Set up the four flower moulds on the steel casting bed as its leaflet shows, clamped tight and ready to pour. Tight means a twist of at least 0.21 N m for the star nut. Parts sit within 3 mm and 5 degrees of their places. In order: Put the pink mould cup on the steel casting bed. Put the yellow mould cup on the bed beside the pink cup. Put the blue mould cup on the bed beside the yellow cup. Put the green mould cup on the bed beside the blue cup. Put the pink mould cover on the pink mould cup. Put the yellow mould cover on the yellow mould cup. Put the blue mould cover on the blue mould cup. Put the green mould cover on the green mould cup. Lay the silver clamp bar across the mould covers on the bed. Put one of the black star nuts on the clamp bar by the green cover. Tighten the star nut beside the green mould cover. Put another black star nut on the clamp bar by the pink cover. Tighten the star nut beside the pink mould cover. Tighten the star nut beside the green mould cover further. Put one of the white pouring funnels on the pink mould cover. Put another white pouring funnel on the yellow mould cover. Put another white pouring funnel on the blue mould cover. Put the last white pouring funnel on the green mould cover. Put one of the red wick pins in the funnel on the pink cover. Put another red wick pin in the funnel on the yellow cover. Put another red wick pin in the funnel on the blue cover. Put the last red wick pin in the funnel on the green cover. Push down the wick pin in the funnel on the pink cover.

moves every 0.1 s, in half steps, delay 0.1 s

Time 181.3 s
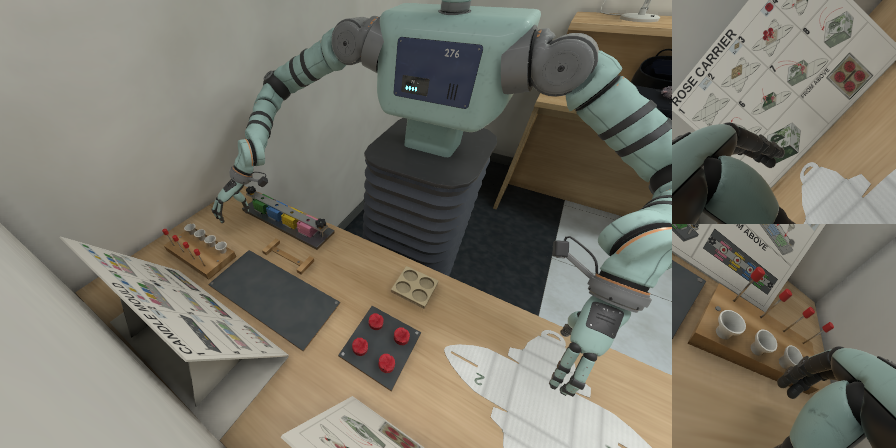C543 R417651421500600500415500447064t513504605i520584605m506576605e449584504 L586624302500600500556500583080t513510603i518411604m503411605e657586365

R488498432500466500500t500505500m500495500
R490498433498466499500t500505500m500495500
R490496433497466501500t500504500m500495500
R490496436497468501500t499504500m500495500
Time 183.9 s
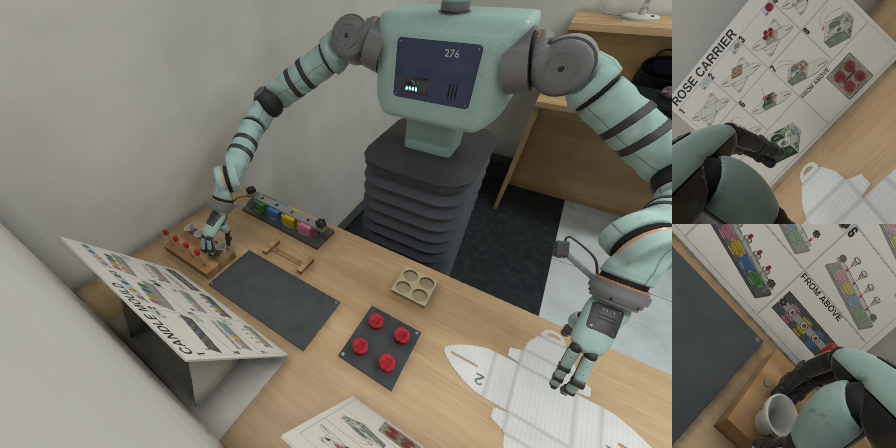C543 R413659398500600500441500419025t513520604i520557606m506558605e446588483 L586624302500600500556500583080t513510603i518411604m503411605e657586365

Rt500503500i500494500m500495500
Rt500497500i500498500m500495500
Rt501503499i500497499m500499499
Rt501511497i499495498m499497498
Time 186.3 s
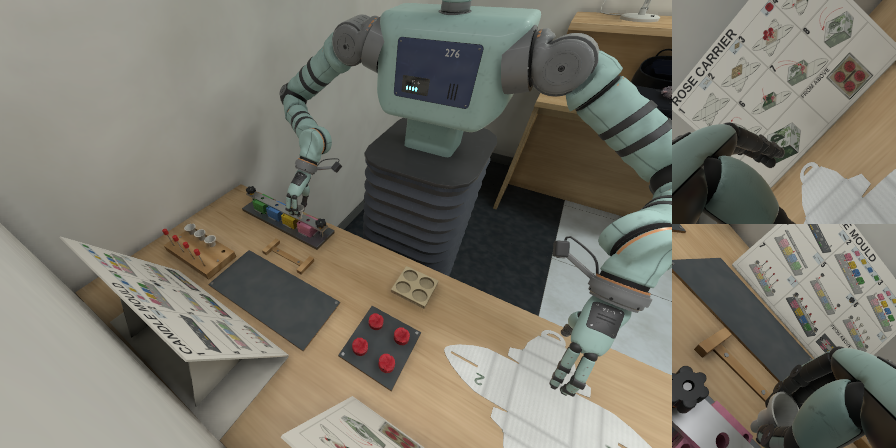C543 R472645421494600494442492419012t513526604i520551605m505551605e464597514 L586624302500600500556500583080t513510603i518411604m503411605e657586365

R511510505
hold
hold
hold
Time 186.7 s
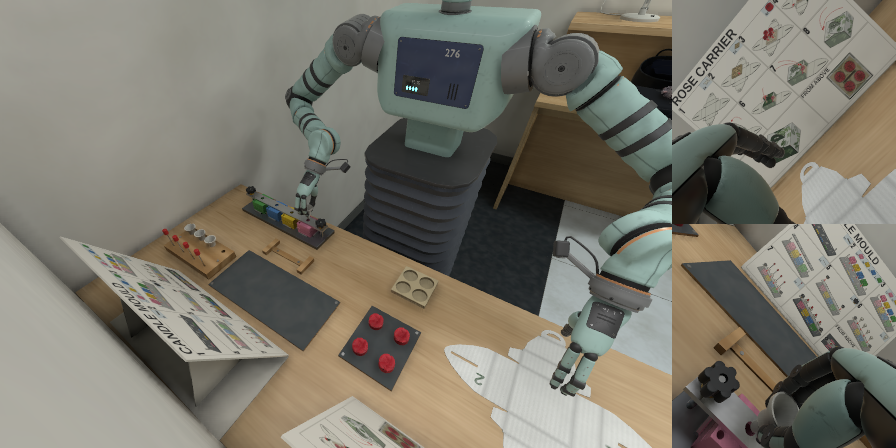C543 R475647422494600494442492419012t513526604i520551605m505551605e465598514 L586624302500600500556500583080t513510603i518411604m503411605e657586365

R499506502501498503500
R497512501
R498516499501500503500
R500516500e501504496
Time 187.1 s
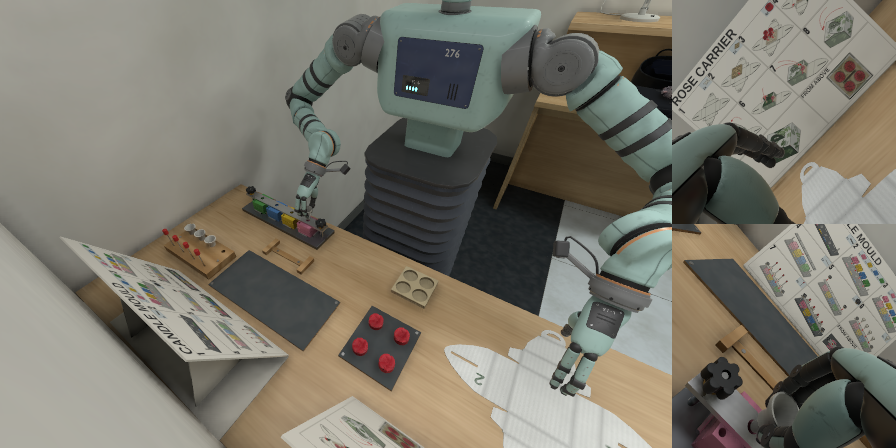C543 R474649422493600494443491419012t513526604i520551605m505551605e466599514 L586624302500600500556500583080t513510603i518411604m503411605e657586365

R501516503
R499514502
hold
R502500501
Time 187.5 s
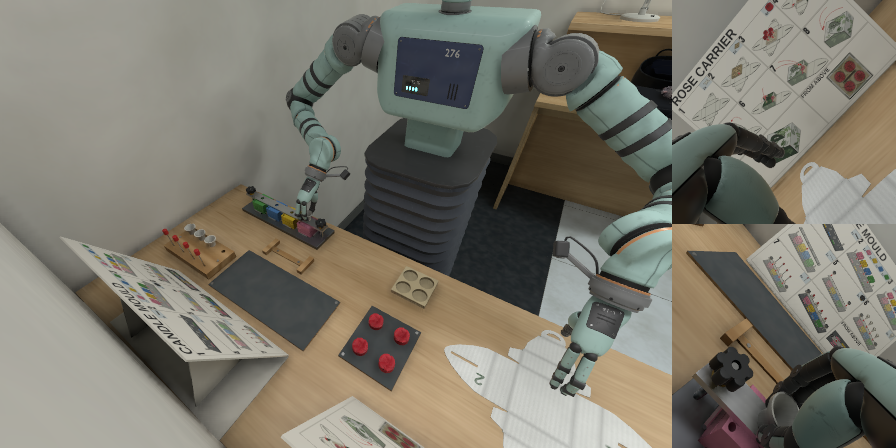C543 R474652422492600495442491419012t513526604i520551605m505551605e466599513 L586624302500600500556500583080t513510603i518411604m503411605e657586365

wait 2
Rt501511497i499494498m500496498
R499498502t500504499i500498499m500499499
Rt500499500i500501500m500501500
Rt500499500i500501500m500501500
Rt500498500i500502500m500502500
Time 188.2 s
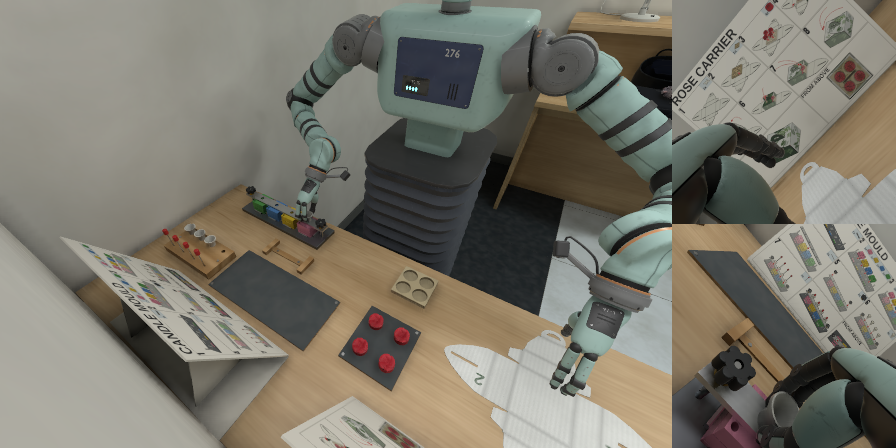C543 R474653422492600495443491419016t513524604i520553605m505552605e466599513 L586624302500600500556500583080t513510603i518411604m503411605e657586365

Rt500498500i500502500m500502500
Rt500494500i500507500m500507500
Rt500489500i500512500m500512500
Rt500491500
hold
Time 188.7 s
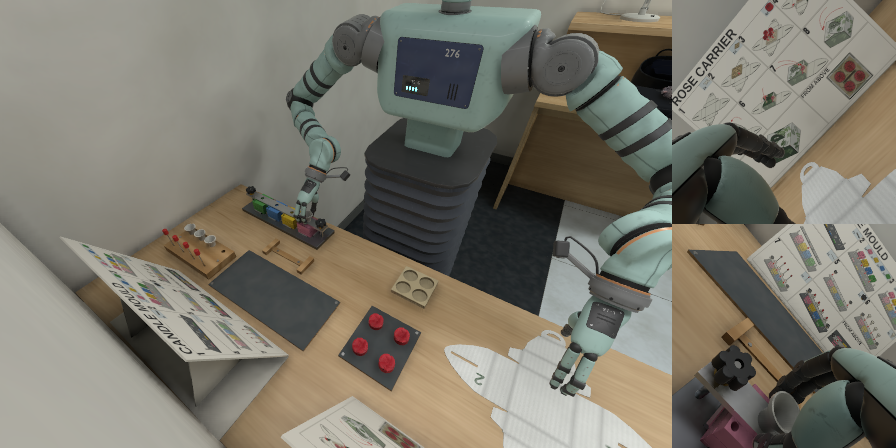C543 R474653422492600495443491419035t512516604i520563605m505563605e466599513 L586624302500600500556500583080t513510603i518411604m503411605e657586365

hold
hold
R501494503
R501484503
R499470502
